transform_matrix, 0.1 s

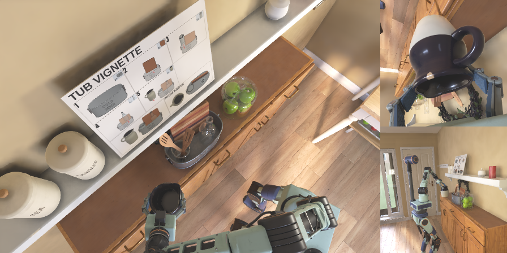R 540 207 202, 32 -62 -72, 89 46 0, 114. Base. Camera 422 231 1154, 17 -32 -93, -88 -48 0
matrix: -0.332 0.888 0.319 0.540 0.635 0.460 -0.621 0.207 -0.698 -0.003 -0.716 0.202; gripper: 0.114
base: 0.000 0.000 0.000

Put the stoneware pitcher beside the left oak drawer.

matrix: -0.331 0.888 0.320 0.549 0.636 0.460 -0.619 0.204 -0.697 -0.001 -0.717 0.204; gripper: 0.105
